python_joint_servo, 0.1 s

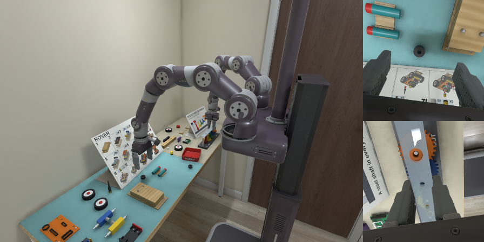R joints 33 51 27 91 3 11 -125, 375 -387 95, 0 1 -100, -100 0 0, 27. L joints 6 53 27 71 0 28 -7, 511 234 123, 0 0 -100, 1 100 0, 90. Torso joints 859. Base. Camera -65 839 684, 46 -80 -38, -87 -49 -1
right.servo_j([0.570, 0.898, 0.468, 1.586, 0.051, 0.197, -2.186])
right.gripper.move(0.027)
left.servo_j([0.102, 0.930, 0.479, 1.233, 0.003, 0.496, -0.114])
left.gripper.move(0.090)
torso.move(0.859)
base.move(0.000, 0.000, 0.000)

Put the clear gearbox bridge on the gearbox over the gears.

right.servo_j([0.570, 0.904, 0.468, 1.581, 0.055, 0.197, -2.191])
right.gripper.move(0.000)
